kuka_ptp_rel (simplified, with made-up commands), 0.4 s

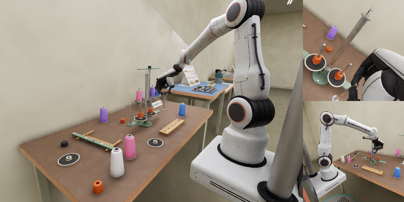R joints 31 10 107 25 46 -77, 598 -209 216, -1 0 -100, 99 16 -1, 0, tips 24 52 154, 26 77 156, 9 63 89, -15 60 80, -31 60 72. Torso joints 438. Base. Camera -11 640 458, 62 -73 -27, -76 -65 3

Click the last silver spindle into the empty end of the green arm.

PTP_REL {A1 0.41, A2 14.22, A3 -18.83, A4 -3.80, A5 6.40, A6 -0.74}
